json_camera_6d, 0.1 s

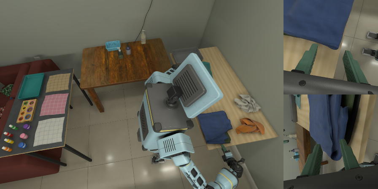R 675 444 1238, 1 -46 89, 38 82 43, 35. L 554 117 1374, 30 76 57, -95 29 10, 50. Base. Camera 2207, -4 -55 -83
{"right": {"position": [0.675, 0.444, 1.238], "rotation": [0.924, -0.336, -0.183, 0.383, 0.820, 0.425], "gripper": 0.035}, "left": {"position": [0.554, 0.117, 1.374], "rotation": [0.087, 0.574, -0.814, -0.951, 0.292, 0.105], "gripper": 0.050}, "base": [0.000, 0.000, 0.000]}

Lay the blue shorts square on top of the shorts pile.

{"right": {"position": [0.681, 0.452, 1.242], "rotation": [0.949, -0.256, -0.184, 0.313, 0.832, 0.459], "gripper": 0.035}, "left": {"position": [0.554, 0.117, 1.374], "rotation": [0.087, 0.574, -0.814, -0.951, 0.292, 0.105], "gripper": 0.050}, "base": [0.000, 0.000, 0.000]}
